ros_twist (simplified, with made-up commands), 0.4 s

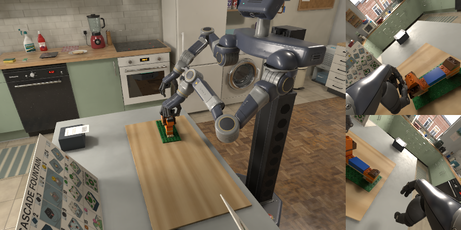R 402 -300 132, 0 0 -100, 100 -8 0, 51, tips 15 14 124, 24 80 126, 6 79 125, -10 40 66, -21 39 59. L 483 -19 125, 0 0 -100, -100 8 0, 6, tips 18 -32 106, 18 -62 108, 7 -43 72, -10 -40 64, -22 -39 57. Base. Camera 767 972 699, -25 -84 -47, -95 30 -3

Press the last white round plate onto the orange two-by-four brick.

right_twist: {linear: {x: 0.000, y: 0.000, z: 0.000}, angular: {x: 0.00, y: 0.00, z: 0.00}}
right_gripper: {position: 0.051}
right_thumb: {thumb_x: 0.000, thumb_y: 0.000, thumb_z: 0.000}
right_index: {index_x: 0.000, index_y: 0.000, index_z: 0.000}
right_middle: {middle_x: 0.000, middle_y: 0.000, middle_z: 0.000}
right_ring: {ring_x: 0.000, ring_y: 0.000, ring_z: 0.000}
right_little: {little_x: 0.000, little_y: 0.000, little_z: 0.000}
left_twist: {linear: {x: -0.003, y: 0.002, z: 0.011}, angular: {x: 0.00, y: 0.00, z: 0.00}}
left_gripper: {position: 0.005}
left_thumb: {thumb_x: 0.000, thumb_y: 0.000, thumb_z: 0.000}
left_index: {index_x: 0.000, index_y: 0.000, index_z: 0.000}
left_middle: {middle_x: 0.000, middle_y: 0.001, middle_z: 0.002}
left_ring: {ring_x: 0.000, ring_y: 0.001, ring_z: 0.002}
left_little: {little_x: 0.000, little_y: 0.000, little_z: 0.006}
cmd_vel: {linear: {x: 0.000, y: 0.000}, angular: {z: 0.000}}
